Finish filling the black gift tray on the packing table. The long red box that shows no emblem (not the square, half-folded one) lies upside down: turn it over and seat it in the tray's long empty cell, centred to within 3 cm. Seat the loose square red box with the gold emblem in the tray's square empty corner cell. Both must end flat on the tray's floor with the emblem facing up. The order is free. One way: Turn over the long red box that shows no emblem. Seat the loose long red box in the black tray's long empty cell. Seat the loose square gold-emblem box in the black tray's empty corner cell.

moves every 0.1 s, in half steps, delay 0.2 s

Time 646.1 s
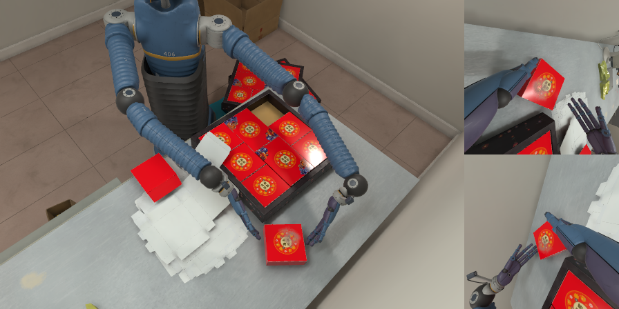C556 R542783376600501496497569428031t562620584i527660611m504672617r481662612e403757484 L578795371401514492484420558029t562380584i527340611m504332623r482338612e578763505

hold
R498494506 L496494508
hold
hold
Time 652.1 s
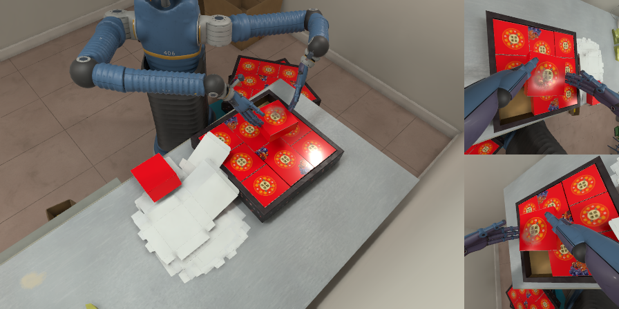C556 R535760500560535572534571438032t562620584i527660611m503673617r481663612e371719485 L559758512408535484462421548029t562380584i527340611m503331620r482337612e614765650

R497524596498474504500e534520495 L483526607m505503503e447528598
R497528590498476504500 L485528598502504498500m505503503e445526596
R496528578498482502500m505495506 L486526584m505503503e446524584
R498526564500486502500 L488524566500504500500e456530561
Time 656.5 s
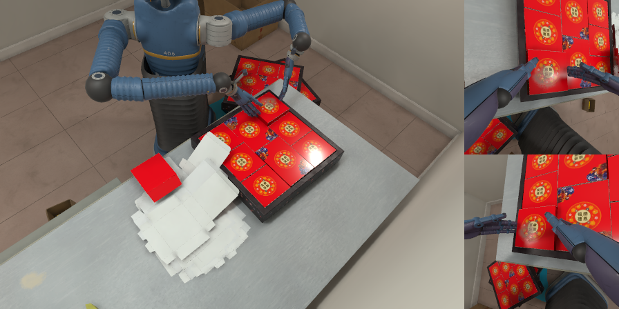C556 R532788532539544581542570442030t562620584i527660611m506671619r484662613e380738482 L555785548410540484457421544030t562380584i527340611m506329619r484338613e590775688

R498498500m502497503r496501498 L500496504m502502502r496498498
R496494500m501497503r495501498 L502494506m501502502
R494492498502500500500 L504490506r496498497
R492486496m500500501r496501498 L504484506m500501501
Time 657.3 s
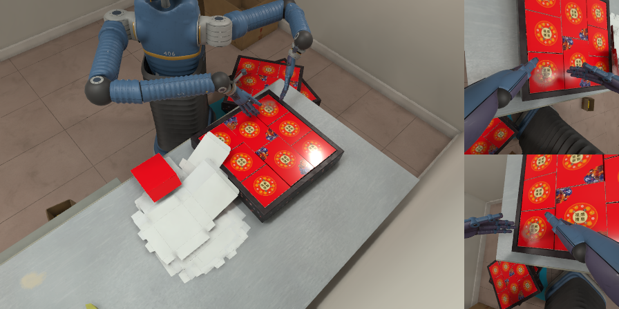C556 R531785531539544581542570442030t562620584i527660611m506669621r479664611e377740481 L557782549409539484458421545030t562380584i527340611m507330620r480336611e590774688

R488404492m499501498r501500500e494452508 L510404512m499499499e519484481
R490426496e496472506 L506424510e516484484
R492444498e502484504 L504446506e513490482
R496468500e508492502 L500470504
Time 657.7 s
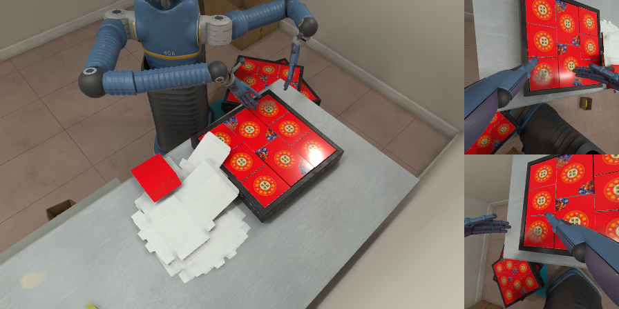C556 R528766529539544581542570442031t562620584i527660611m504672618r481662612e374729483 L560763552410540484457421545031t562380584i527340611m505328618r482337612e593771685

R498486500 L498486502
hold
hold
hold
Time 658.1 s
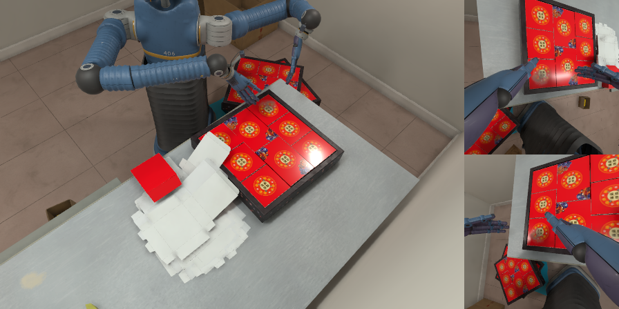C556 R528761528539544581542570442031t562620584i527660611m504672617r481662612e373727483 L560758552410540484458421545031t562380584i527340611m504328618r482337612e594770684

hold
hold
L498496500
hold
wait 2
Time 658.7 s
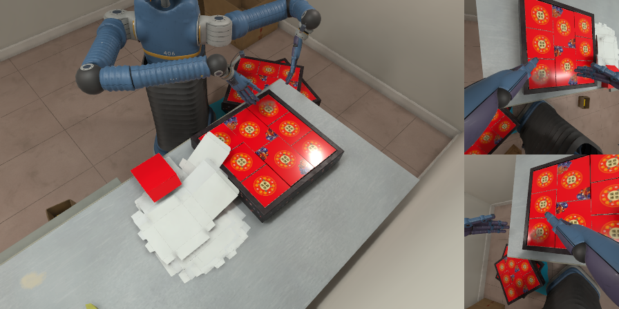C556 R528761528539543581542570442031t562620584i527660611m504672617r481662612e373727483 L560758552409539484458421545031t562380584i527340611m504328618r482337612e595770684

hold
hold
hold
hold
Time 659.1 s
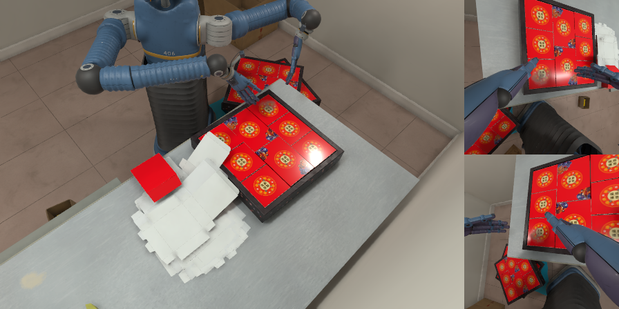C556 R528761528539543581542570442031t562620584i527660611m504672617r481662612e373727483 L560758552409539484458421545031t562380584i527340611m504328618r482337612e595770684

hold
hold
hold
hold
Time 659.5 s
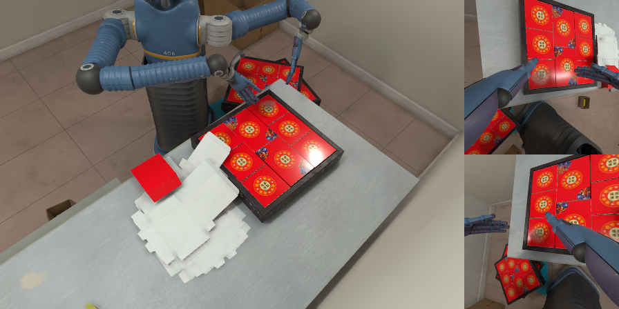C556 R528761528539543581542570442031t562620584i527660611m504672617r481662612e373727483 L560758552409539484458421545031t562380584i527340611m504328618r482337612e595770684

done
